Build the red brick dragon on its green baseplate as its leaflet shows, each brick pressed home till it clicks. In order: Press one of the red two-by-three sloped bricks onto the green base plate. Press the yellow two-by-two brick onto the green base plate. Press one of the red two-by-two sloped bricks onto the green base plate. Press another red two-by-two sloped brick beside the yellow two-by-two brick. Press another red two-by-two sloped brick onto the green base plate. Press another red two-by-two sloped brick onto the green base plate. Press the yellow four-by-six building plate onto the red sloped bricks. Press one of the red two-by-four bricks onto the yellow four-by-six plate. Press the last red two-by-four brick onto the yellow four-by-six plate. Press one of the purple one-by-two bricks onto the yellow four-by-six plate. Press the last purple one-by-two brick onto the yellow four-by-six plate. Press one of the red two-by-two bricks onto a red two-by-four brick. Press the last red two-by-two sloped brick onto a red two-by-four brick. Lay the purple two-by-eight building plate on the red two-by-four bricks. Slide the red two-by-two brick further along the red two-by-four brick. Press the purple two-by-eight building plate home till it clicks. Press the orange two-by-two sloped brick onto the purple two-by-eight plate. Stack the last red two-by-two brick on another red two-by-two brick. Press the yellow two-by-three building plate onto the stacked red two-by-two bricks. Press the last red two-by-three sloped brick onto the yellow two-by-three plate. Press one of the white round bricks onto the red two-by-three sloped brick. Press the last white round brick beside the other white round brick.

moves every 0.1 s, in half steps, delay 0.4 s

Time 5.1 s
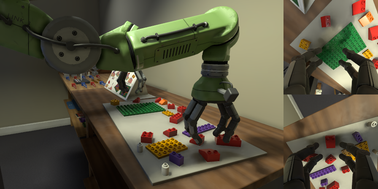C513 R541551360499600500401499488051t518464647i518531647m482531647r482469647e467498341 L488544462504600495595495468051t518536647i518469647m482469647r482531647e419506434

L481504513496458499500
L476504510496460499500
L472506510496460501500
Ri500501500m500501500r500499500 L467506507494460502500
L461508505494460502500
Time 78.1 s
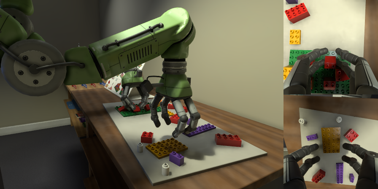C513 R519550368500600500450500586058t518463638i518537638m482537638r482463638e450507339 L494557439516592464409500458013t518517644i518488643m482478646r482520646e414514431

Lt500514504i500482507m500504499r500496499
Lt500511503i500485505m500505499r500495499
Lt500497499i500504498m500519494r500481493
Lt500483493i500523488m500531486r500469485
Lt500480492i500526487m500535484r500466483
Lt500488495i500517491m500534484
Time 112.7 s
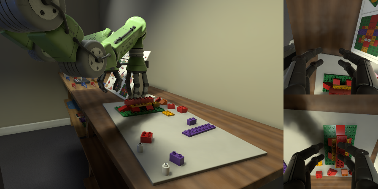C513 R494543441500600500457500590035t518474646i518525646m482526646r482474646e460505376 L458548489500600500587500549041t518528647i518471647m482472647r482529647e407498432

R539502382497490499500m500501501
R541504380497490499500
R541506380498488501500
R539508382498488501500
R539510382497490499500
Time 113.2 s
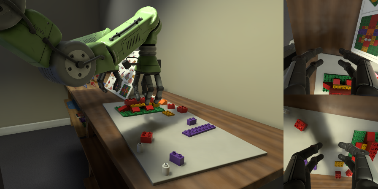C513 R505541408500600501448499586041t518471647i518528646m482528646r482471647e458506356 L458548488500600500587500549041t518528647i518471647m482472647r482529647e407498432

R539514382497490499500
R538516385497490499500
R534520397497490499500
R528522410497492499500
R521522433497494499500
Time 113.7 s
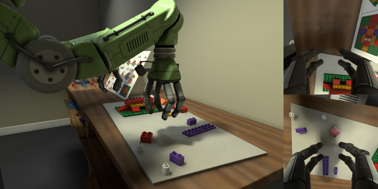C513 R515542378500600501440499580041t518471647i518529646m482529647r482471647e453507343 L458548488500600500587500549041t518528647i518471647m482472647r482529647e407498432

R514522455
R507518478500498500500
R501512491
R497506499
hold
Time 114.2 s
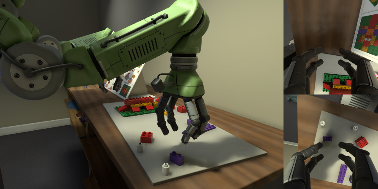C513 R523548356500600500435500576041t518471647i518529646m482529647r482471647e451508338 L458548488500600500587500549041t518528647i518471647m482472647r482529647e407498432

R498500501
hold
hold
hold
hold
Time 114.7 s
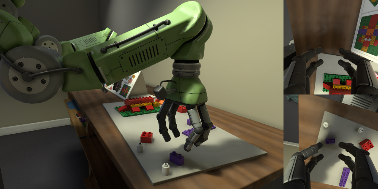C513 R523550354500600500435499576041t518471647i518529646m482529647r482471647e451509337 L458548488500600500587500549041t518528647i518471647m482472647r482529647e407498432

R498500501 L498500501
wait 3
R500512500499498498500 L506494517
R502526499499496498500 L514490533
R500534500 L519492548
R500534500t500503500i500497500m500496500r500504500 L520498550
R498526501t500505500i500495500m500494500r500506500 L518502545
R497516499500500500500t500505500 L511506532
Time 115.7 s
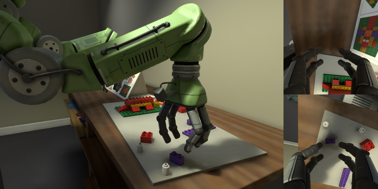C513 R523552354500600500434500575041t518471647i518529646m482529647r482471647e451510337 L459547491500600500587500549041t518528647i518471647m482472647r482529647e408498433

R497506499t500505500i500495500m500494500r500506500 L503504516501500497500
Rt500501500i500499500m500498500r500502500 L499500503
Rt500507498i500490498m500489497r500511497
Rt500513495i500482494m500482493r500518493
Rt500515494i500479492m500479491r500521491
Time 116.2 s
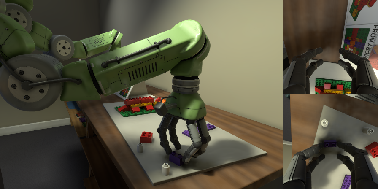C513 R524559355500600500433500574033t518476647i518525646m482525647r482476647e450513337 L464547501499600500587501549041t518528647i518471647m482472647r482529647e416497442

R499496498t500512496i500483494m500489496r500511496
R498478501t500511497i500485495m500499500r500501500
R494460508500498500500t500508498i500488497m500503502r500497502
R483448538500486500500t500506499i500491498m500505503r500495503
R474448571500476500500t500508498i500489497m500503502r500498502
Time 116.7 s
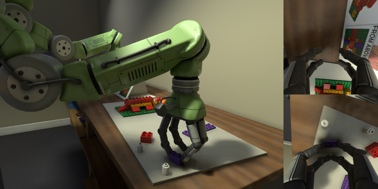C513 R523559354500600500433500574026t518479646i518522646m482507641r482493641e450513337 L464548502500600500587500549041t518528647i518471647m482472647r482529647e415497442

R466454597500468500500t500516494i500478492m500491496r500509496
R462464609501462502500t500524489i500467484m500478488r500522487
R459472614501460502500t500525488i500465482m500478487r500522487
R460478616501460502500t500526488i500463481m500480488r500520488
R458482616503460501500r500520489
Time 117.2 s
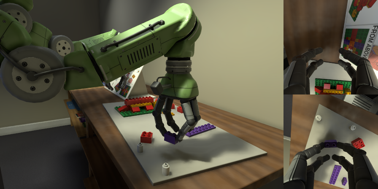C513 R520548365501600500425501566027t518479647i518522646m482510644r482490644e451509338 L464548501500600500587500549041t518528647i518471647m482472647r482529647e415497442

R459484618503460501500
R459488618502460499500
R459490618502460499500
R459490618503460501500
R460492616503460501500
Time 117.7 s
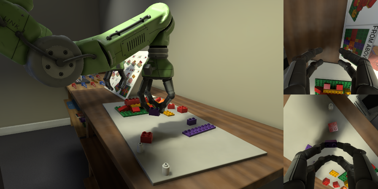C513 R510542395500600499407500536025t518480646i518521646m482505641r482495641e454505346 L464548502500600500587500549041t518528647i518471647m482472647r482529647e415497442

R460496616503460501500
R459498618503460501500
R459500618502460499500 L499498498
R462502615504460499500
R464508604504464501500
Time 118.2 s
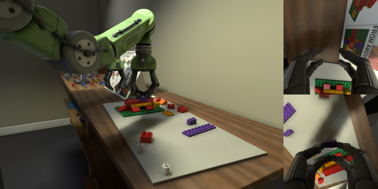C513 R501540423500600499400500504025t518480646i518521646m482505641r482495641e459501363 L464548502500600500587500549041t518528647i518471647m482472647r482529647e415497442

R470512589503470501500
R479520560503478501500
R488524534504488499500
R496524512504494499500
R501516502
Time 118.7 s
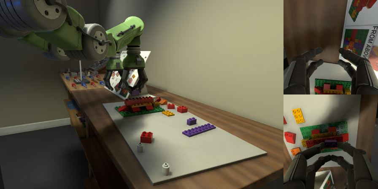C513 R490541455500600499406500467025t518480646i518521646m482505641r482495641e461494384 L464548502500600500587500549041t518528647i518471647m482472647r482529647e415497442

R501514497
R501512497
R499510498
R499508498
hold
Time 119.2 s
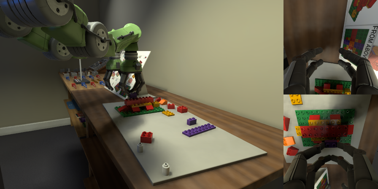C513 R487547462500600500409500459025t518480646i518521646m482505641r482495641e460492390 L464548502500600500587500549041t518528647i518471647m482472647r482529647e415497442

hold
hold
hold
hold
R499498496
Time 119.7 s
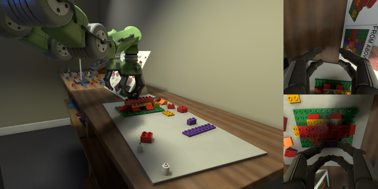C513 R488549462500600500409500459025t518480646i518521646m482505641r482495641e460493390 L464548502500600500587500549041t518528647i518471647m482472647r482529647e415497442

L499498496
hold
hold
hold
L499498498
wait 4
R503500490
R505502485
R504502488
R501500496
R499502498
R499504498
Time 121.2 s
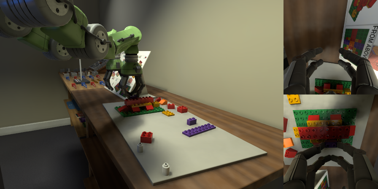C513 R488549461500600500409500459025t518480646i518521646m482505641r482495641e460494389 L464548502500600500587500549041t518528647i518471647m482472647r482529647e415497442

R497504499
R497504499
R499504496
R499508496
R498514494
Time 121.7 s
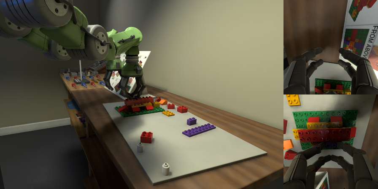C513 R489550460500600500409500459025t518480646i518521646m482505641r482495641e460494388 L464548502500600500587500549041t518528647i518471647m482472647r482529647e415497442

R497520491
R498524488
R498530488
R497530486
R498528488i500464483
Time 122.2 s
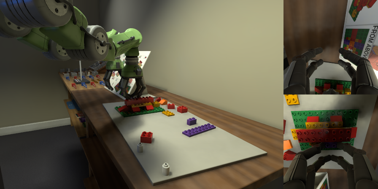C513 R488551460501600500409501459025t518480646i518521646m482505641r482495641e460495388 L464548501500600500587500549041t518528647i518471647m482472647r482529647e415497442

R499520490
R497512492
R498504494
R499500496
R499500496
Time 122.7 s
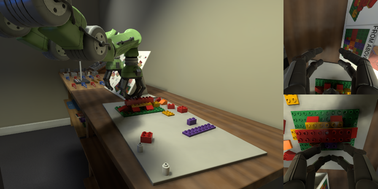C513 R488552460502600501409502459025t518480646i518521645m482505641r482495641e460495388 L463548501501600500587500549041t518528647i518471647m482472647r482529647e415497442

hold
hold
R499498496t500514495i500480493m500490495r500510495
R499496496t500501500i500499500m500499500r500501500
Rt500499500i500501500m500501500r500499500
Rt500499500i500501500m500501500r500499500
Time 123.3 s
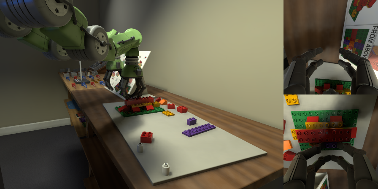C513 R488552460501600500409500459025t518480646i518521646m482505641r482495641e460495388 L464548502500600500587500549041t518528647i518471647m482472647r482529647e415497442

R499496498t500499500i500501500m500501500r500498500
R499492496t500498500i500502500m500502500r500498500 L502498495
R500476494t500493500i500507500m500514502r500486502 L517492477
R500460483500496500500t500497500i500502500m500511503r500489503 L535486456
R507458449500484500500t500494500i500506500m500515503r500484503 L556486430497500499500
R513466411500474500500t500498500i500502500m500511502r500489502 L571488414
R517478386500468500500i500501500r500491501 L579490405495500498500
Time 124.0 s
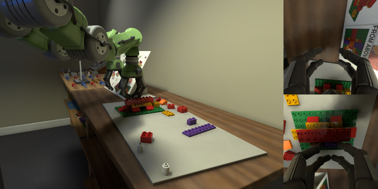C513 R488551460500600500409500459031t518477647i518524646m482508642r482492642e460495388 L464548502500600500587500549041t518528647i518471647m482472647r482529647e415497442

R518486377498464501500m500505501r500495501 L582490401
R520494374498462501500m500503501 L583492403495500498500
R518498375498462501500 L583494403494500496500
R518500375496462501500r500499500 L583496403
R520502374496462499500 L581496404497500497500
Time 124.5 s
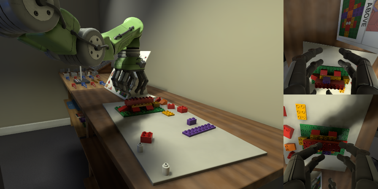C513 R491542445501600501416501445043t518471647i518530646m482526646r482474646e459498376 L479545484501600498587500549041t518528647i518471647m482472647r482529647e418497438

R520504374497462499500 L581496404497500497500
R520508374498462501500 L583496403494500496500
R518510375498464501500 L583498403494500496500
R518512377497464499500 L583500405
R515516387497466499500 L583502403496500495500
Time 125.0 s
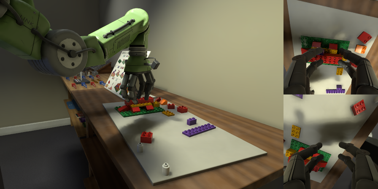C513 R495541416500600501437501423042t518471647i518529646m482528647r482472646e452501352 L498544461502600496587500549041t518528647i518471647m482472647r482529647e428498436

R514518400498470501500e458470466 L581502404494500496500e535498486
R511522422496476501500 L582502406494498496500
R507520449497484499500 L582504408
R503514473497492499500 L577508416497500497500
L564510429496500495500
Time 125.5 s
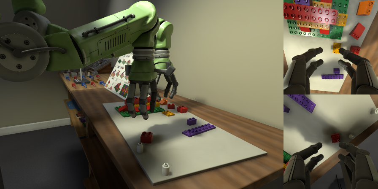C513 R500543384500600501465501406042t518471647i518529646m482528647r482471646e441500336 L520544436504600493587500549041t518528647i518471647m482472647r482529647e444496430

R497500499 L547512447496500495500
L531516466
L513514483
L503510497
hold
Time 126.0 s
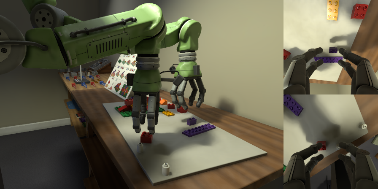C513 R503548370499600500480500402042t518471647i518529646m482528647r482471646e436497333 L542546410505599489587501550041t518528647i518471647m482472647r482529647e462489422

L499502504
hold
L498500501
R498498501
hold
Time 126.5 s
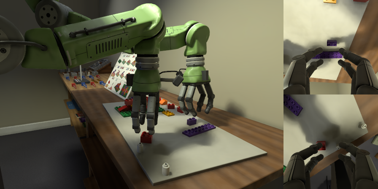C513 R502548369500600500480500402042t518471647i518529646m482528647r482471646e436497332 L546549405507599488587500550041t518528647i518471647m482472647r482529647e465487420

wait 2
R497500503 L497498503
hold
L497498503
hold
R498498501
hold
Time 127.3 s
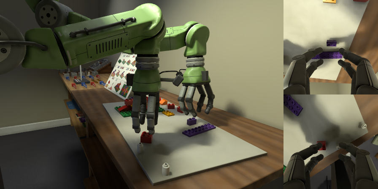C513 R502548370500600500480500402042t518471647i518529646m482528647r482471646e436497332 L546550405507599488587500550041t518528647i518471647m482472647r482529647e465488420

L500508500506500504500
L502526499519498512500
L502536499524498513500
L499534498
L498528501t500495500i500505500m500505500r500495500
L496520501
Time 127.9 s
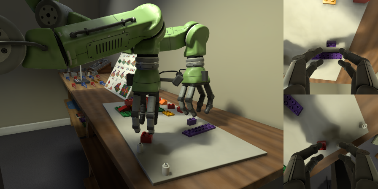C513 R502548370500600500480500402042t518471647i518529646m482528647r482471646e436497332 L546550406506599490587500550041t518528647i518471647m482472647r482529647e466487420

L496510501t500495500i500505500m500505500r500495500
L496504501t500496500i500505500m500505500r500495500
Lt500496499i500505499m500506499r500494499
Lt500488496i500517494m500517494r500483494
Lt500481492i500527488m500525489r500474489
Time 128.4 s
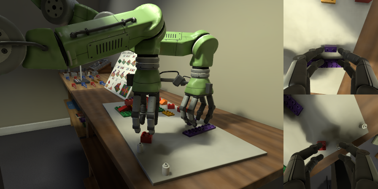C513 R502548370500600500480500402042t518471647i518529646m482528647r482471646e436497332 L547558406500600500586500550037t518526647i518473647m482473647r482527647e471482416

Lt500482493i500525490
L496486501t500485495i500521493m500508498r500492498
L496466501t500493499i500510498m500494504r500506504
L481446513500502500500t500496499i500506499m500491504r500510504
L454434531500504500500t500497499i500505499m500490503r500510503
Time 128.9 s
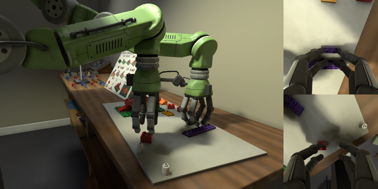C513 R502548370500600500480500402042t518471647i518529646m482528647r482471646e436497332 L547559406500600500586500551026t518521646i518479646m482491642r482510642e471482416

L424438550500504500500t500493498i500511497m500498501r500502501
L405448563500504500500t500487496i500519494m500509497r500491497
L395464569501506502500t500480492i500527488m500519491r500481491
L393476571501508504500t500478490i500531485m500520489r500479489
L392486572499508504500t500476489i500534483m500517490r500483490
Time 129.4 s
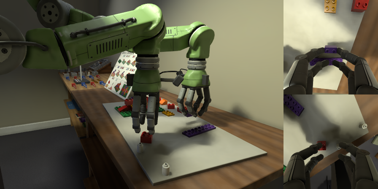C513 R502548370499600500480500402042t518471647i518529646m482528647r482471646e436497332 L543550409500600500587500549028t518521647i518478647m482487644r482514644e466486418

L392494572499506504500t500475489i500535483m500517491r500483491
L399504567501506502500
L409516560501506502500
L433530545
L466540523
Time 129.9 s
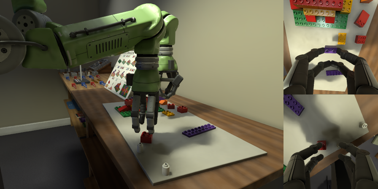C513 R502548370500600500480500402042t518471647i518529646m482528647r482471646e436497333 L517541426501600500590499544025t518520646i518479646m482495641r482506641e441496426

R500500500 L490538508t500478491i500532486m500513493r500486493
L498524501t500485494i500523491m500505498r500495498
L497510499t500489496i500517494m500499500r500500501
hold
Lm500501500r500499500
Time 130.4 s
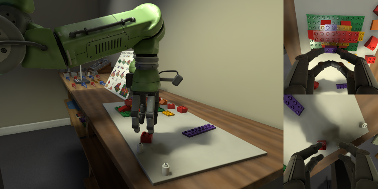C513 R502548370500600500480500402042t518471647i518529646m482528647r482471646e436497333 L498545439501600499591499541025t518520646i518479646m482495641r482506641e424501429

L498498501
hold
hold
hold
hold
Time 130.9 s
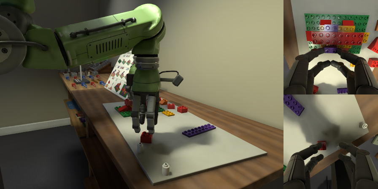C513 R502548370500600500480500402042t518471647i518529646m482528647r482471646e436497333 L498549439500600499591500541026t518521646i518478646m482493642r482507642e423502429

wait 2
L497500503
L494500508
L496500506500498500500
L497500503
L498502501
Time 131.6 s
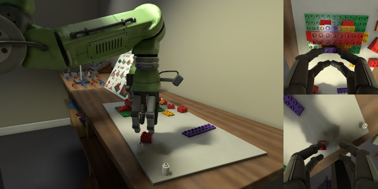C513 R502548370500600500480500402042t518471647i518529646m482528647r482471646e436497333 L498549439500600500591500541026t518521646i518478646m482493642r482507642e423502429

L497504499
L499504498
L499504498
L500506500
L498508501
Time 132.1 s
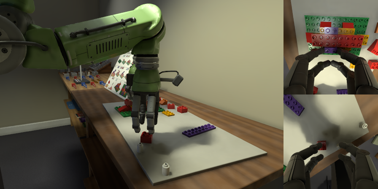C513 R502548370500600500480500402042t518471647i518529646m482528647r482471646e436497333 L497550440500600499591500542026t518521646i518478646m482493642r482507642e423502429

L496514501t500486495i500521493m500505498r500495498
L494518502t500483494i500524491m500508496r500492496
L494522500t500481493i500528489m500511494r500489494
L492526501t500479491i500531486m500514492r500486492
L492526501t500477489i500534484m500516490r500484490
